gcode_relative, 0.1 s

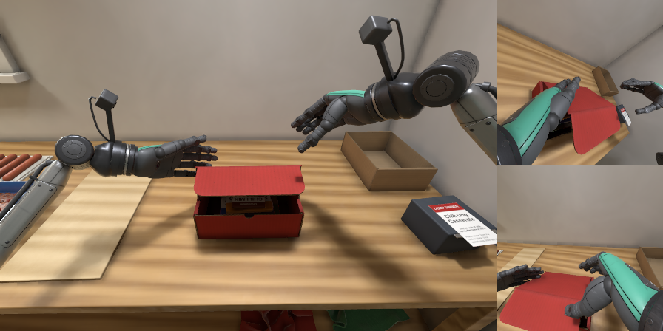R 543 -118 1110, 7 67 -74, 100 -10 0, 81, tips 15 -1 124, 20 95 127, 4 97 125, -12 98 121, -28 100 105. L 518 71 1043, -28 -92 -27, -93 20 30, 29, tips 55 -104 74, 26 -143 97, 4 -153 102, -18 -145 97, -39 -123 85. Base. Head -1 27. Camera 149 -2 1310, 82 -2 -57, -3 -100 0

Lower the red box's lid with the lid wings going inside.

T1 G91 G1 X-1.9 Y7.5 Z-1.6 A-5.2 B-0.5 C2.6 S84.4
T2 M100 (little) -1.0 0.1 1.0
